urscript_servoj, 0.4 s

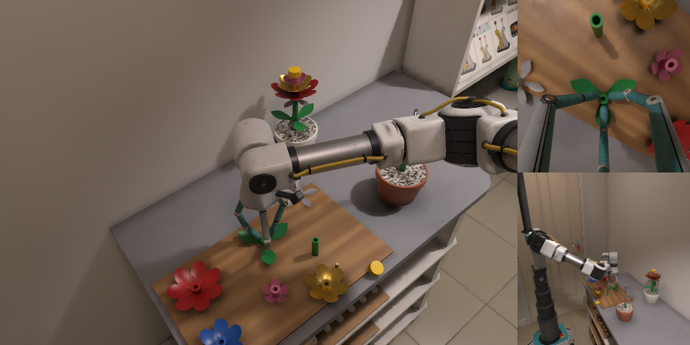R joints 58 33 -75 93 63 -88 -30, 591 -146 813, 0 0 -100, 6 100 0, 22, tips 0 -18 198, 15 8 198, -15 8 198. Torso joints 422. Base. Camera 153 191 1593, 55 -43 -71, -68 -73 -8
servoj([1.0099, 0.5796, -1.3037, 1.6227, 1.0932, -1.5315, -0.5210])
rq_move(223)
set_thumb([0.000, -0.018, 0.198])
set_index([0.015, 0.008, 0.198])
set_middle([-0.015, 0.008, 0.198])
set_torso([0.422])
set_base([0.000, 0.000, 0.0000])

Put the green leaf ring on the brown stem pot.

servoj([1.0019, 0.5749, -1.3077, 1.6091, 1.0847, -1.5186, -0.5265])
rq_move(224)
set_thumb([0.000, -0.017, 0.199])
set_index([0.014, 0.008, 0.199])
set_middle([-0.014, 0.008, 0.199])
